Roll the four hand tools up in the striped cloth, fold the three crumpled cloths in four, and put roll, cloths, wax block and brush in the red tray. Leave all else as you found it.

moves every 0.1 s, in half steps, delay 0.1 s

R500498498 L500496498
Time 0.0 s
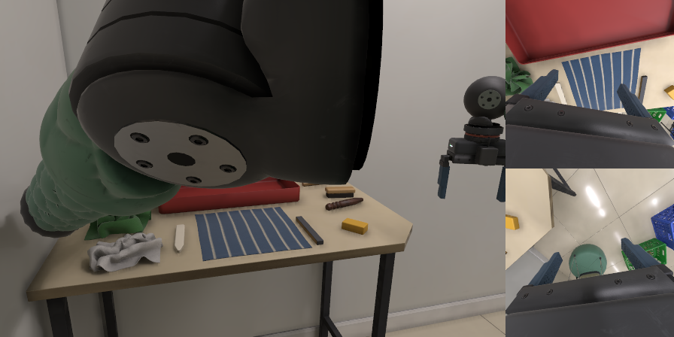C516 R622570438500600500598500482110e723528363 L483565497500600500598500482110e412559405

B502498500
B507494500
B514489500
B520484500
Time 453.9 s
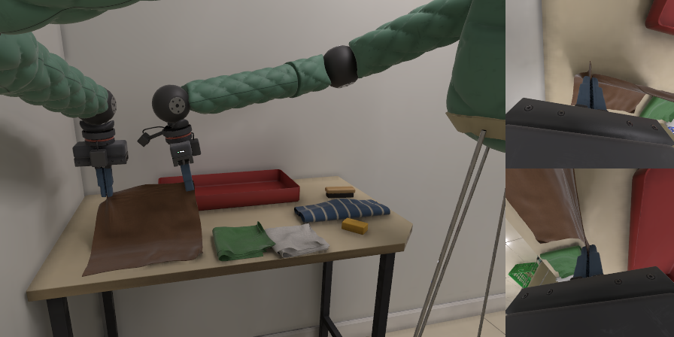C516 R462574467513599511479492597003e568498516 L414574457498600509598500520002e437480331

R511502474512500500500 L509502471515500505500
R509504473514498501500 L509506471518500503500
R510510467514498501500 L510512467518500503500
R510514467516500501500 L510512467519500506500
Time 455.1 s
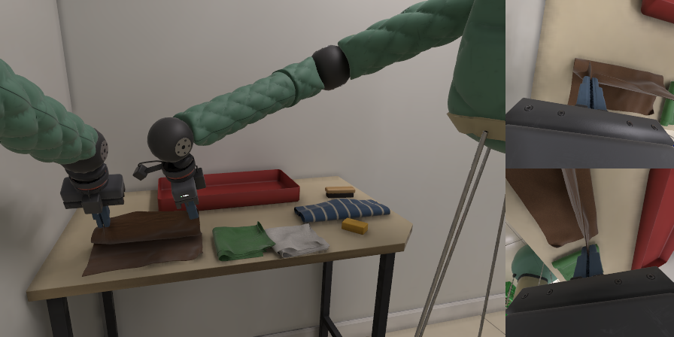C516 R467584447510590543477460589003e555499500 L419585436490587548598500521002e446477298

R509524471514500502500 L511524472518500503500
R509524473514500502500 L511524472515500505500
R511524474514498501500 L511524474515500505500
R511522475512498502500 L511524475516500503500
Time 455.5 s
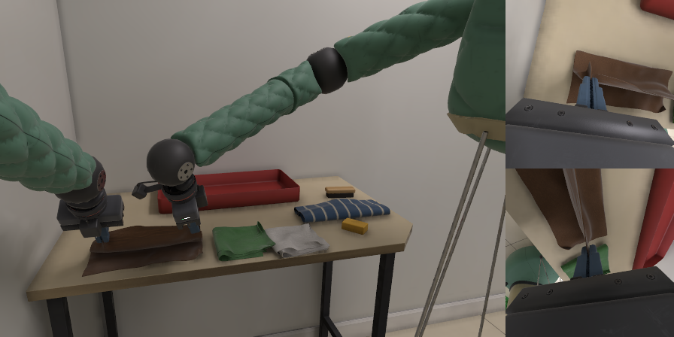C516 R469591441509585553477450584003e552502492 L420591430487580559598500521002e449477292

R508516479510500502500 L510518479514500502500
R507512485508500501500 L509512485510500502500
R506504491 L508504491
R504500499 L507500497
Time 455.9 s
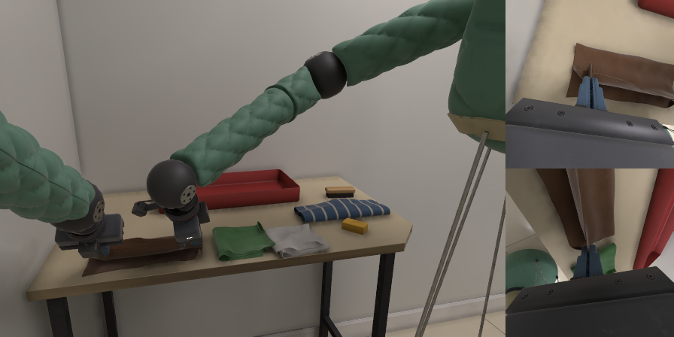C516 R470595437507581558477444580003e550504488 L421595426487574566598500520002e450478290

hold
hold
hold
hold
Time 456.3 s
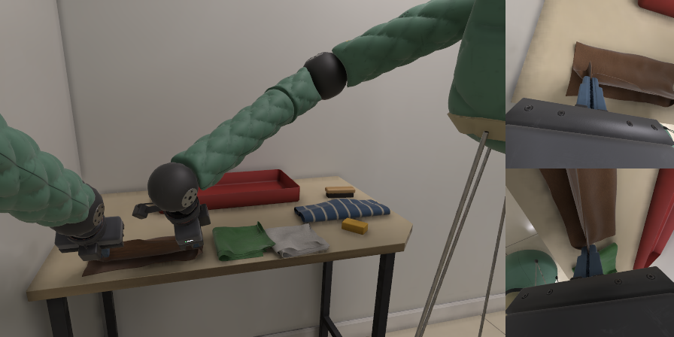C516 R470595437507581558477445580003e550504488 L421595426487574566598500520002e451479290

hold
R502498500
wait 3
R504502499502500502500 L507504493504500501500
R505508497503498505500 L509510485506500501500
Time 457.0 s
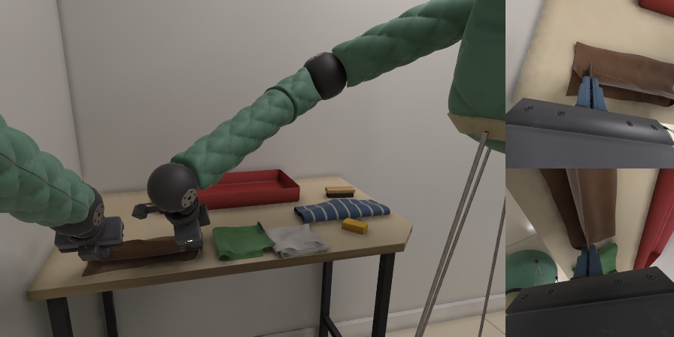C516 R469595437507581558477444580003e550504487 L421595426487574566598500520002e451479289

R503510494503498505500 L509514481506500501500
R503510494503498505500 L509514483
R505508497 L508510489504500503500
R505506497 L507508495
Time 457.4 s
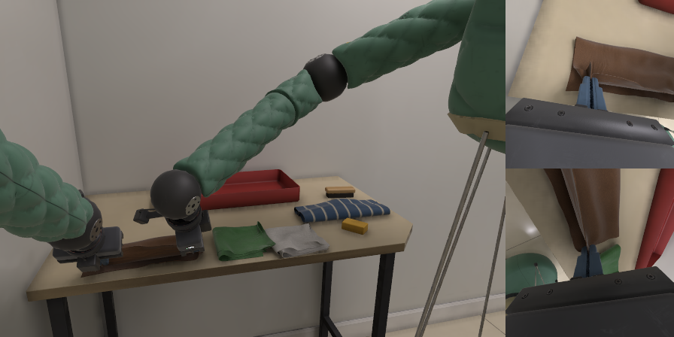C516 R470598436504580560478442578003e550506486 L422598422486571569598500520002e452480287

R505506497 L509508496500498500500
R504504499 L509506496
R504500499
hold
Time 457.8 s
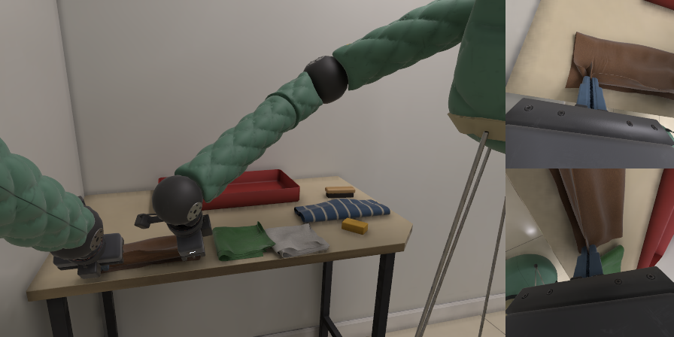C516 R470600436504580560478442578003e551506486 L422601421486571569598500521002e453482287

hold
hold
R502496498500500500505 L502498498500500500506
R502496498500500500507 L500498498500500500513
R504496499 L500496498
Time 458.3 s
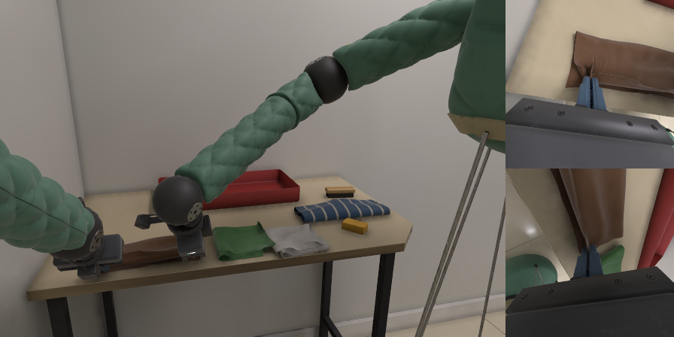C516 R470600435504580560478442578009e550506485 L422600421486571569598500520002e453481287

R505494497500500500504 L503498496500500500514
L503496496
R503494496502500500503 L503496496500500502508
L503500496
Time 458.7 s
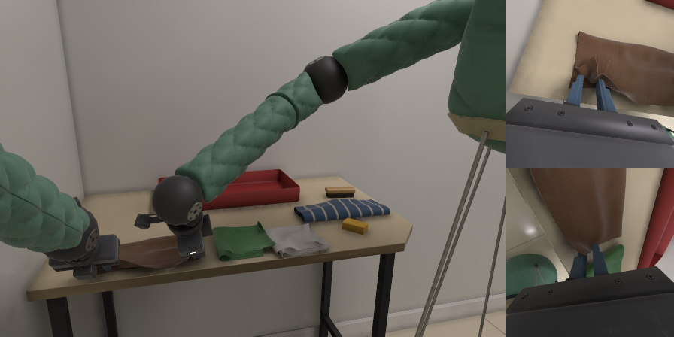C516 R470599435504580560478442578016e550506485 L420600421486571569598500520032e452480287

R503494496 L503500496500500500500
R504492491e493498484 L505496493
R505490483e489498480 L508494487
R506488479e490500478 L511494484
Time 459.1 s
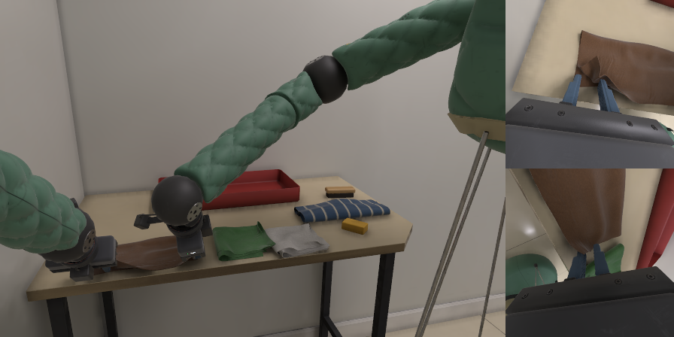C516 R470598433504579561478441578016e549506484 L420600419486571569598500520032e452479287

R506486479 L513492484
R506486481 L513492484
R506488481498500502503 L511492484
R505480485491500503500 L508482487492500499500
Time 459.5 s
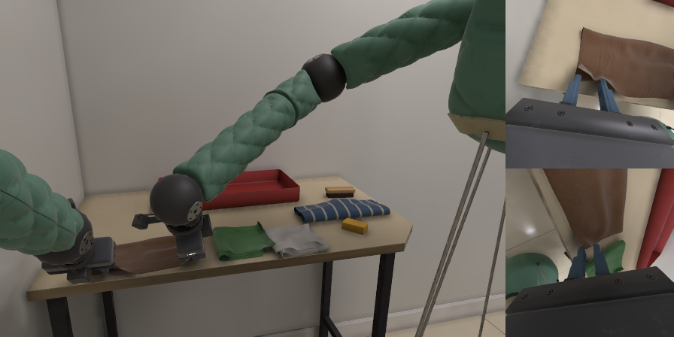C516 R471596429504579561478441578016e549505483 L420599416486571569598500520032e453478285

R504470491485500503500 L508470489484500497500
R503464494481500505500 L508462491482500497500
R503462492479498506500 L510460488480500496500
R503458492477498506500 L509456485478500496500
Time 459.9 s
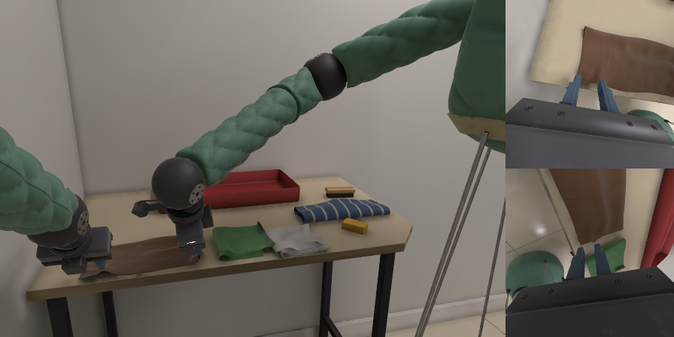C516 R471590426501586551479450584019e552504490 L420593413487578561598500520032e452469284

R502456490477498506500e513492529 L509456483476500496500
R501468492483500505500 L508466487482500497500
R503484496 L507482495492500499500
hold
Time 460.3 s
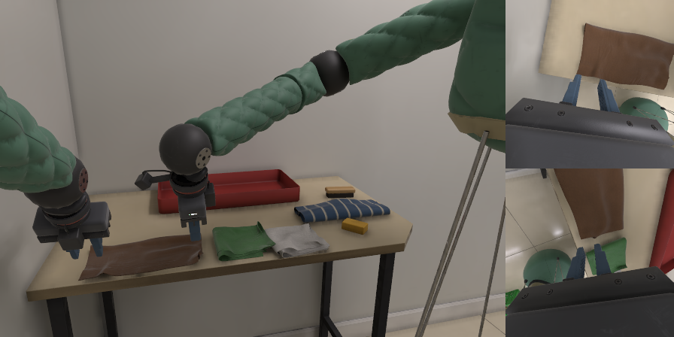C516 R471583425497593538480462591019e555503496 L421585410490586549598500520032e452465282

hold
hold
hold
hold
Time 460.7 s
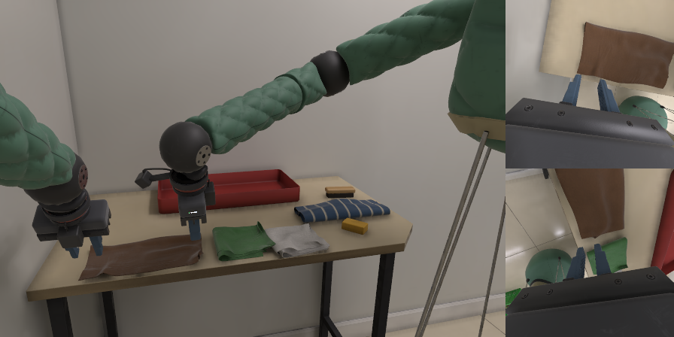C516 R471583425497593538480462591019e555503496 L421586410490586549598500520032e452465282

L506496501
hold
R504498499
hold
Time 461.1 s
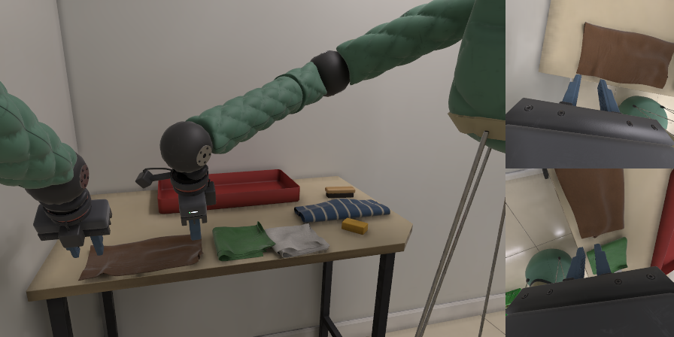C516 R471583425497593538480462591019e555503496 L422586410490586549598500520032e452465282

hold
R501496506498492498504 L506496501498500500500
R500494512494484497506 L509494504
R498492520493478495500 L511492504496500499500
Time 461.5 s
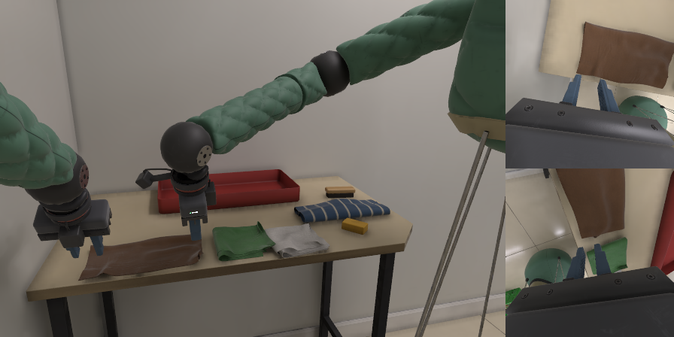C516 R471583425497593537476464590022e556502498 L422586410490587548598500520032e452465283

R497492526491472492500 L513492504494500499500
R497492528489470492500 L515492505494500499500
R497492526489470492504 L515492505494500499500
R497492526491470492500 L515492505494500499500
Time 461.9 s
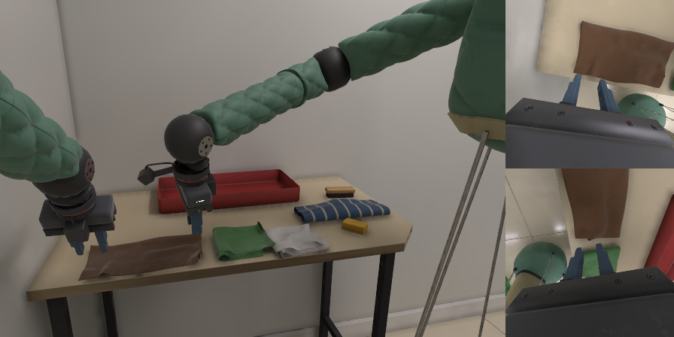C516 R470582431495596529456472585029e559499505 L424585411491589545598500520032e452465283

R498492524491470492500e503484515 L514492502496500499500
R497492526489468492500e505484517 L514492502496500499500
R497494526489470492503e507490516 L516492503494500499503
R497496526491470492500 L521494508492500499500
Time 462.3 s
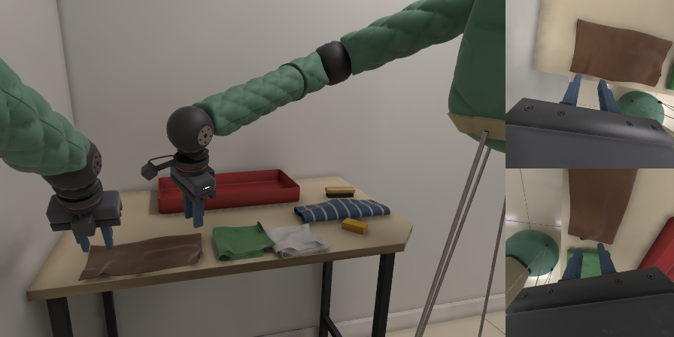C516 R469581437495598521435481574032e561495510 L426584412492590542598500520032e451466284

R498498524493470495500 L526494513492500499505
R498502522492468497500 L534496516492500499500
R498504520492468499503 L538496517490500498500
R499504518494470499500 L542496518490500498500
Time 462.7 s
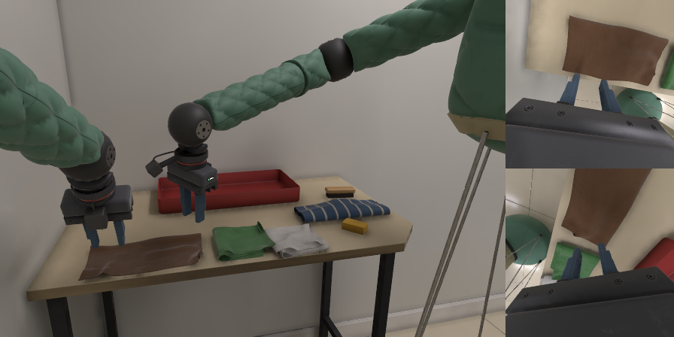C516 R467582442495599513419488557035e564494514 L432583415493593536598500521037e450468288

R499504518494470499500 L541496520490500498500
R498506520494470499500 L541498520488500498500
R498506520492470499503 L541498520488500498504
R498506520492468499500e502498502 L541496520490500498500
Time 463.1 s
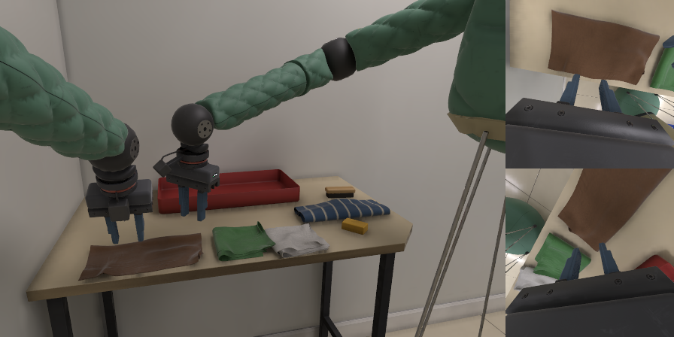C516 R466583446494600508407492537038e567493518 L441583420494596528598500520037e447472293

R498506520494468499500 L541496520490500498505
R499504518494470499500 L542496518490500498500
R501504518494470497503 L542496518490500498500
R499504518494470499500 L540500517490500498500
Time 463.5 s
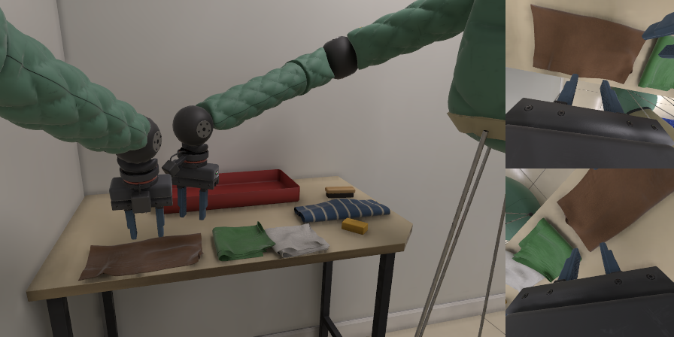C516 R466585451495600501401495514041e568492520 L449583424496598521598500521042e445475299

R499504518492468499500 L538504517490500500500
R501506518492468499500 L534506514492500501500
R498506520494472499500 L532508512494500501500
R499508516496478499500 L533510510496500501500e491516537
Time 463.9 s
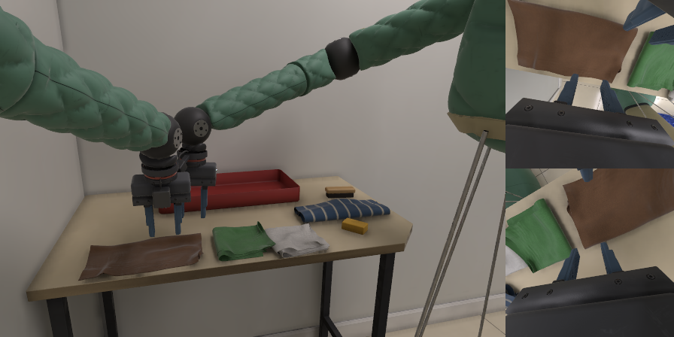C516 R465587454496600495400496493041e570493521 L456584427496599515598501521042e444479304

R502508511498484500500 L533510510495500503500e492518535
R503512507498490502500 L532510512493500503500
R502514502 L532510512494500501500
R502516498e491512484 L532510512494500501500
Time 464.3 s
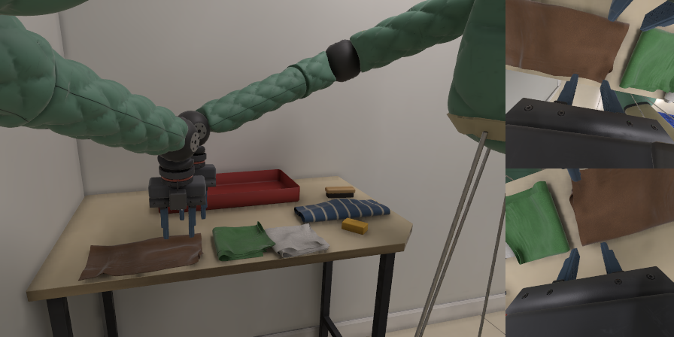C516 R464590457497600492402496479041e571495521 L463588430495599510598503521042e442484312

R502514498500500502500 L532510512493500503500
R502510500 L525508509
R504506501 L519504506498500502500
L512502502
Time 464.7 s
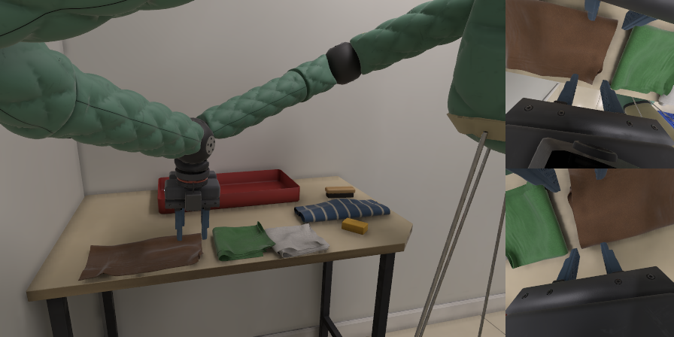C516 R464594457497600492402495479041e571496520 L469590432493600506598505521042e442487317

hold
hold
R502498498
hold
hold
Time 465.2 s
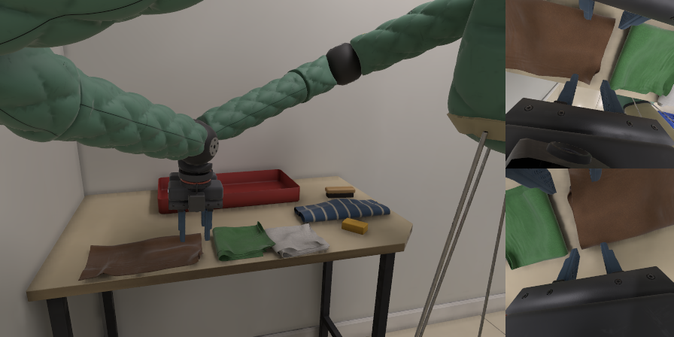C516 R464594457497600492402495479041e571497520 L469591433493600506598506520042e442488317

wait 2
L500498498
hold
L502496500
L504496501
R504504501
